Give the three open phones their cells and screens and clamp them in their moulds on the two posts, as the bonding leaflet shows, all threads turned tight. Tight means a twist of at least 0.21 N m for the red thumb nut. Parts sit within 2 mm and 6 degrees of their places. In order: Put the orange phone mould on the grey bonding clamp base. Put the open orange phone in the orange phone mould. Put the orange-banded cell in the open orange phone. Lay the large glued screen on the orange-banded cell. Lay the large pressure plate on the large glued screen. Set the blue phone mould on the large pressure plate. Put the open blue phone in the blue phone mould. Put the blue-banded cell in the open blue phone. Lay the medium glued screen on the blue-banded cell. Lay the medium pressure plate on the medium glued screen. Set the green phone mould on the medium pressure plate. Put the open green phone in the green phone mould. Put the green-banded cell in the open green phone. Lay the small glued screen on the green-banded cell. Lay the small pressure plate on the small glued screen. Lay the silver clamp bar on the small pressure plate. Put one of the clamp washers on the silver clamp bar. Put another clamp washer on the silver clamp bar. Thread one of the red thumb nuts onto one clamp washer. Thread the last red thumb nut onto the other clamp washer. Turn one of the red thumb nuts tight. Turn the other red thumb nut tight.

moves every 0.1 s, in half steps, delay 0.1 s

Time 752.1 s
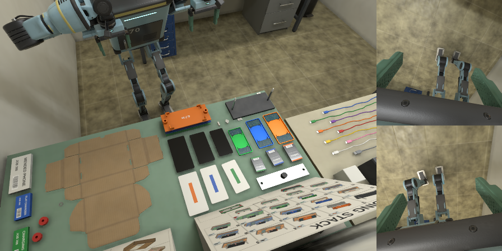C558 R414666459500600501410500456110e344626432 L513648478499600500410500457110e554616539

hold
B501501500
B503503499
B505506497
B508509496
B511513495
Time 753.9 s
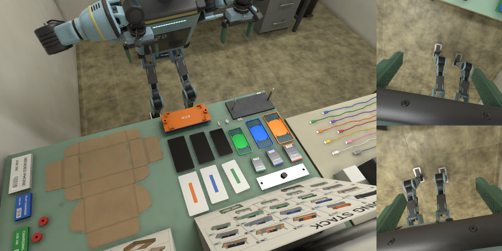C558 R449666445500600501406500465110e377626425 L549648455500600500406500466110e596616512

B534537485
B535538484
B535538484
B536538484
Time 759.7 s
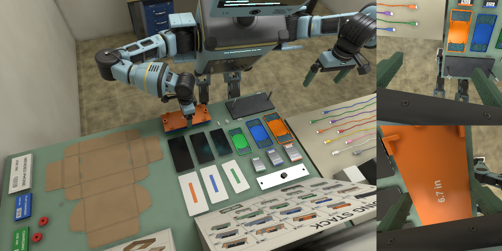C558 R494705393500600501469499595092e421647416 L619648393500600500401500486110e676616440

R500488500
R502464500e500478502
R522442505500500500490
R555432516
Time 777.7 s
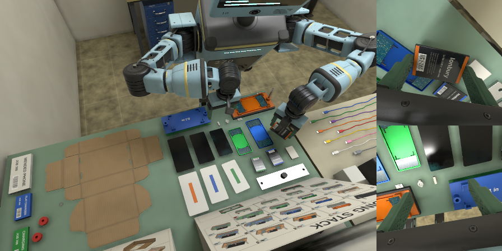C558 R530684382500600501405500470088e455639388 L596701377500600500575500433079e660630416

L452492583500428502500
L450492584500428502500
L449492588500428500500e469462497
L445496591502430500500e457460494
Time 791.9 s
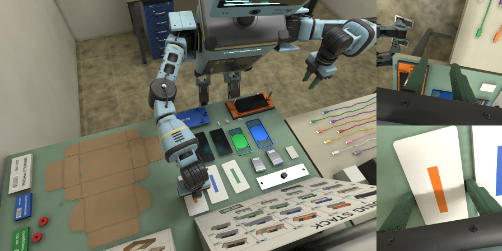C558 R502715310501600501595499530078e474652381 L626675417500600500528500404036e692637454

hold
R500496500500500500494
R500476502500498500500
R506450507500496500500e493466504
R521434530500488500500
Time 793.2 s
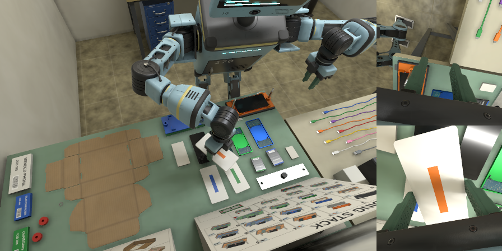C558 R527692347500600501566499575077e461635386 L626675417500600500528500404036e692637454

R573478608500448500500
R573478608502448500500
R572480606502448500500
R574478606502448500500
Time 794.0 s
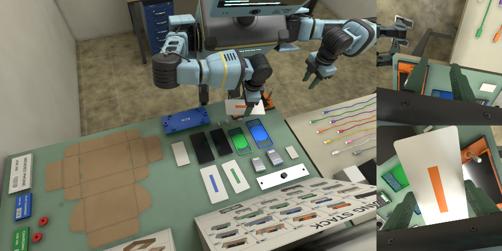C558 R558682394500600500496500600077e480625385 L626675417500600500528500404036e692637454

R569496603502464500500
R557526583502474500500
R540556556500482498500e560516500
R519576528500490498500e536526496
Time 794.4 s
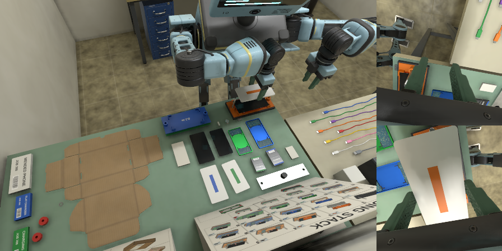C558 R572685414499600501472499596077e499623386 L626675417500600500528500404036e692637454

R506584509
R500576500
R500560498
R498534500
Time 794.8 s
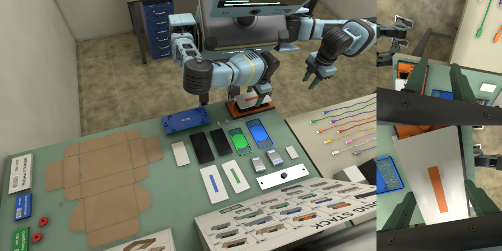C558 R573702416500600501469499595077e505631384 L626675417500600500528500404036e692637454

R498510500
hold
hold
R500506500
R500514500
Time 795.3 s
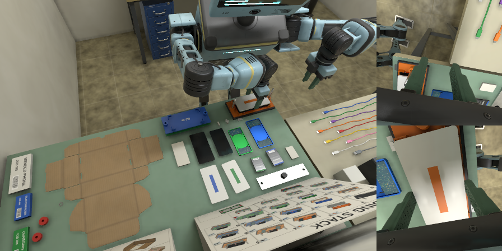C558 R573705416500600501470499595077e506633383 L626675417500600500528500404036e692637454

R500516502
R500514500
R500510500
hold
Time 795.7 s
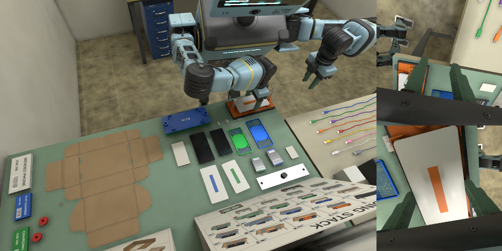C558 R573708416500600501470499595077e506635383 L626675417500600500528500404036e692637454

hold
R500500500502500500500
hold
hold
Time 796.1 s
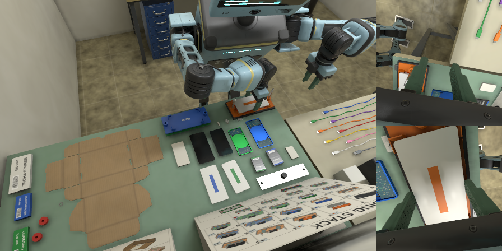C558 R573708416500600501470499595077e507635383 L626675417500600500528500404036e692637454

R500500500500500500510
R500500500500500500509
hold
hold
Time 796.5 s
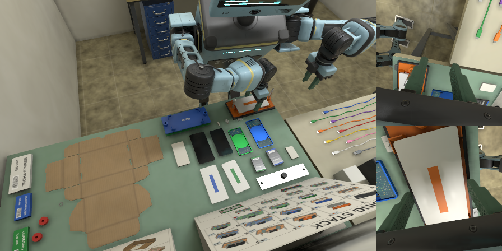C558 R573708416500600501470499595086e507635383 L626675417500600500528500404036e692637454

hold
hold
R500474500
R495450497
R464444488
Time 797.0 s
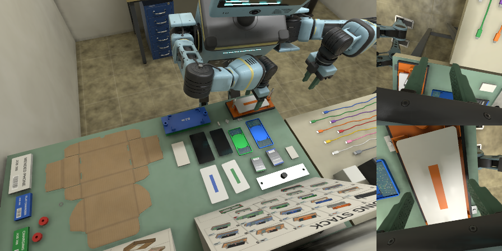C558 R573704416500600501470499595086e506634383 L626675417500600500528500404036e692637454

R427452478500500500504e416468499
R401466470
R385482465500500500503
R381490464
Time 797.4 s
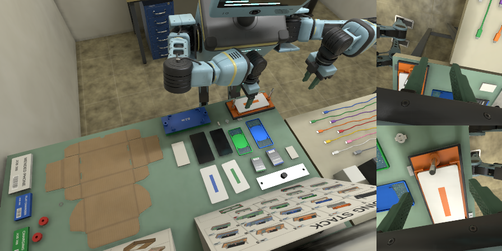C558 R556695411501600501470499595093e489629383 L626675417500600500528500404036e692637454

R379494465e361508529
R379496465
R379496465500500502505
R381498464
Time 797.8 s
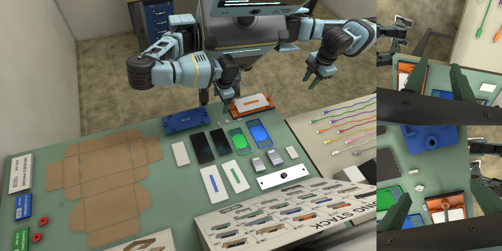C558 R530694404501600501469499595098e458631389 L626675417500600500528500404036e692637454

R380498462e379526580
R381502464
R387508467500500502503
R418518474
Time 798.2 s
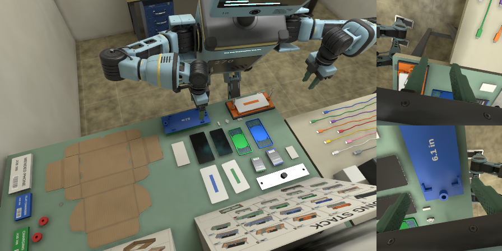C558 R504694396501600501469499595101e431638406 L626675417500600500528500404036e692637454

R451524483 L500500500
R477518491
hold
hold
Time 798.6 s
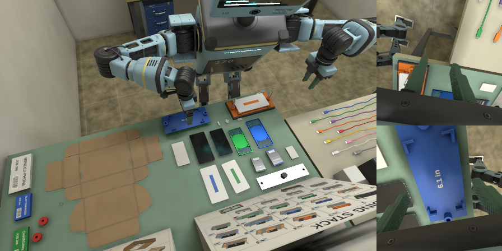C558 R494698393501600502469499595101e421644416 L626675417500600500528500404036e692637454

R500500500
R500502500
R500516500
R500532500498500500500
R500542500
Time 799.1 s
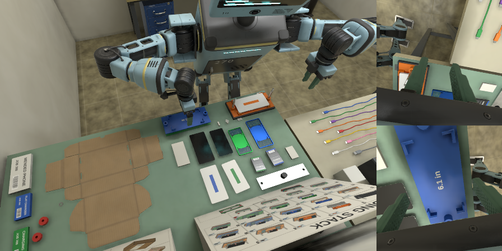C558 R494700393500600501469499595101e421644416 L626675417500600500528500404036e692637454

R500544500
R500538500e501510498
R500528500e501502498
R500514500
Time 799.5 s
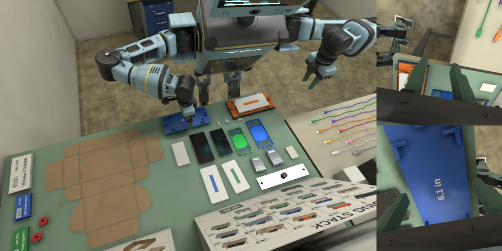C558 R494709393500600501470499595101e421648415 L626675417500600500528500404036e692637454

hold
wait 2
R500500500500500500483
hold
hold
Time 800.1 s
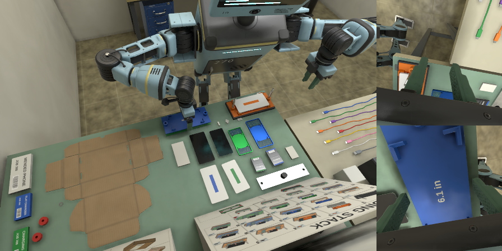C558 R494710393500600501470499595095e421648415 L626675417500600500528500404036e692637454

hold
R500486500
R502462500
R515432503500500500490
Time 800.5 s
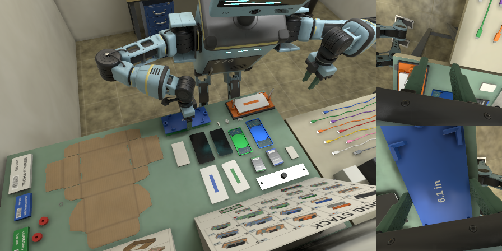C558 R494709393500600501470499595091e421647415 L626675417500600500528500404036e692637454

R535406510
R564406520e547442454
R593428528e573436434
R614452533e599438421
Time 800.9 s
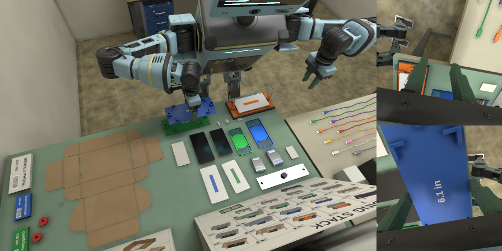C558 R502691395500600500469500595091e427639410 L626675417500600500528500404036e692637454

R626474536e619446421
R626490538e630452433
R626494538e635458446
R628496538e640468457
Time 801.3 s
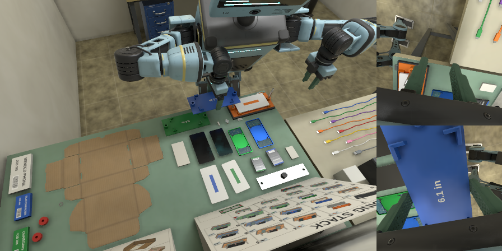C558 R528684403499600501469499595091e453626393 L626675417500600500528500404036e692637454

R630498537e643474471
R628500538e640482484
R626504538e637488497
R608514530e616498504
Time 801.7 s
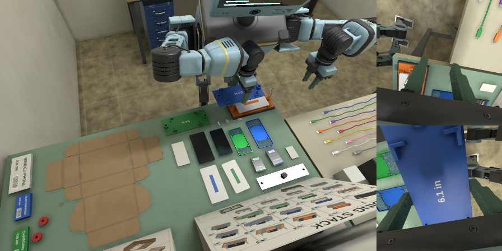C558 R556684411499600501469499595091e484620387 L626675417500600500528500404036e692637454

R572526520
R539524509
R515512501
hold
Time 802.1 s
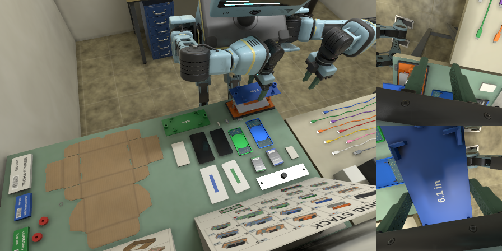C558 R573688417499600501469499595091e503620387 L626675417500600500528500404036e692637454

hold
hold
R500508498
R500516498
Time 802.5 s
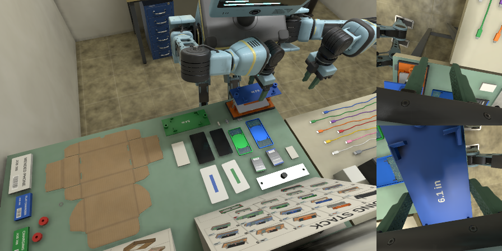C558 R573688416500600501469499595091e503621387 L626675417500600500528500404036e692637454

R500520500
R500522500
R500526500
R500530500
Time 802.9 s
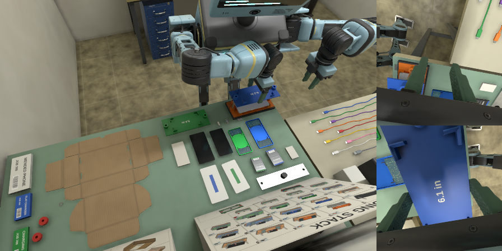C558 R573692416500600501470499595091e504623387 L626675417500600500528500404036e692637454

R500520500
hold
hold
R500516500
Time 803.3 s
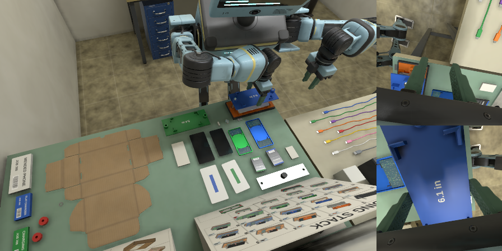C558 R573696416500600501470499595091e505625386 L626675417500600500528500404036e692637454

R500532500
R500540500
R500540500
R500532500
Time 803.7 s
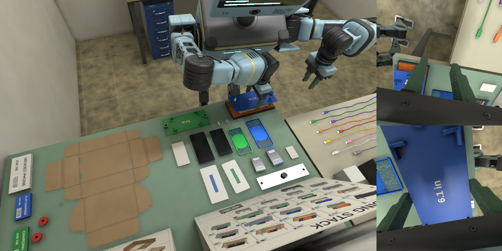C558 R573702416500600501470499595091e506628385 L626675417500600500528500404036e692637454

R500518500
R500506500
R500502500
hold
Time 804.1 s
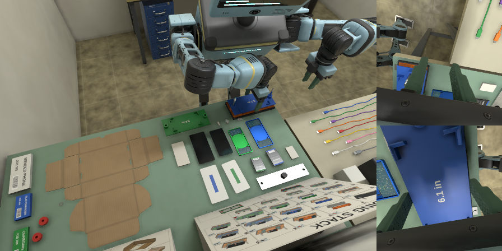C558 R573707416500600501470499595091e507631384 L626675417500600500528500404036e692637454

hold
R498502500502500500510
R498502500500500500509
hold
hold
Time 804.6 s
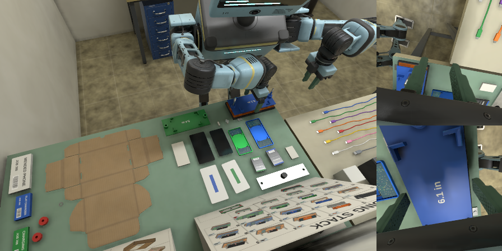C558 R573707416500600501470499595100e507631384 L626675417500600500528500404036e692637454

hold
hold
R502476500e497482505
R501452496502496500496e485470506
R503448477500476500500
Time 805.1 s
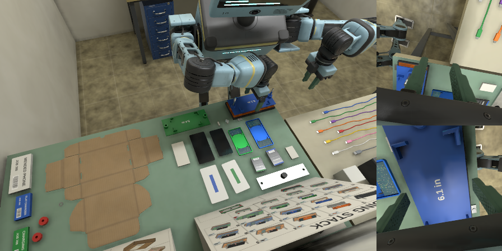C558 R573704416500600501469499595100e507629385 L626675417500600500528500404036e692637454

R506458455500456500495
R507474443500442500500
R507492443500436500500
R508502447500436500500
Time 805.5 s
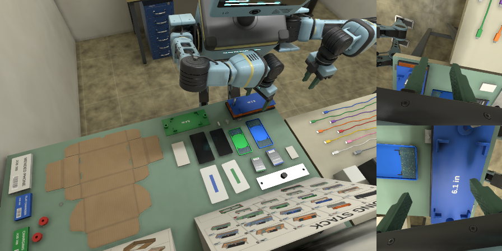C558 R574696407500600501438499579093e502628384 L626675417500600500528500404036e692637454

R509504449500436500496
R507504449500434500500
R507504451500434498497
R507506451498434499500e499516496
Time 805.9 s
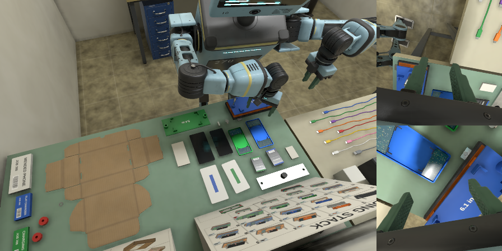C558 R576697395500600502408499540086e501634382 L626675417500600500528500404036e692637454

R507506449498434500497e501512498
R506510445500436500500e505518497
R507516443500438500500
R506526454500450500500
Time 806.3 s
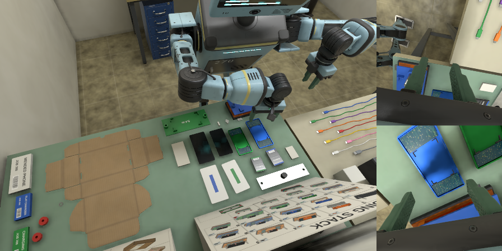C558 R577699384500600502400500492083e501638381 L626675417500600500528500404036e692637454

R505530468498464500500
R503520485498480500500
R501506496500494500497
hold
